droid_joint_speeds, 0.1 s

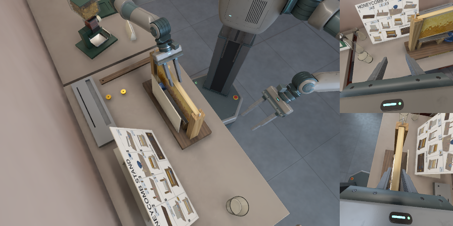R joints 67 59 -64 130 -103 70 15, 542 -187 307, 32 44 -84, 80 -60 -1, 37. L joints 94 62 -104 129 -123 44 38, 599 194 309, 54 -44 -72, -67 -74 -4, 66. Torso joints 871. Base. Camera 1086 12 1178, -39 -16 -91, -40 91 1

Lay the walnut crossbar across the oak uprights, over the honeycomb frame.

[0.06, 0.05, 0.05, 0.05, 0.10, 0.05, 0.00, 0.71, 0.00, 0.00, 0.00, 0.01, 0.00, 0.00, 0.00, 0.48, 0.000, 0.000, 0.000, 0.00]
